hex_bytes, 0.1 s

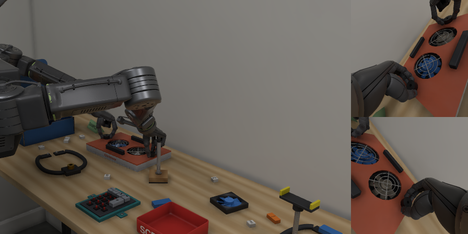R -66 589 1388, 0 100 -1, 50 1 87, 18, tips 13 23 104, 21 54 105, 6 54 105, -8 34 50, -18 33 44. L -246 588 1543, -1 100 -1, -92 -2 -40, 18, tips 11 -24 104, 20 -54 105, 5 -55 105, -8 -33 50, -18 -33 45. Base. Camera 629, 1 31 95, 100 -3 0

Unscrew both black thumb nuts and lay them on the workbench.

8008008008057F663FF3D8008008008008008008008008008008008008008008007FC7FC8057FB7FA5D4F54800800800800800800800800800800800800800800800800800800
